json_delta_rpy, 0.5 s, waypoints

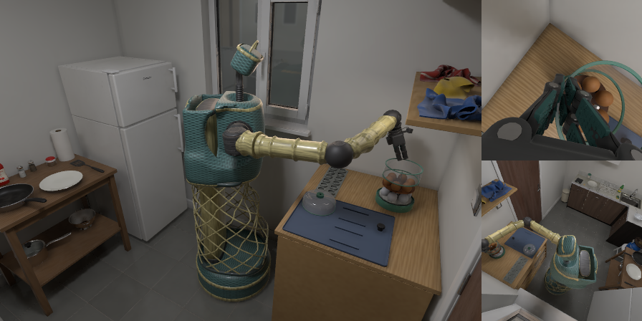R 945 -53 250, 43 -1 -90, -3 -100 -1, 5. Base. Camera 320 -1563 956, -15 87 -47, 99 17 0

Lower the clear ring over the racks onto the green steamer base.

{"arm": {"position": {"x": 1.4, "y": -2.2, "z": -53.6}, "rotation": {"roll": -0.4, "pitch": 0.3, "yaw": 0.0}, "grip": 0.00}}
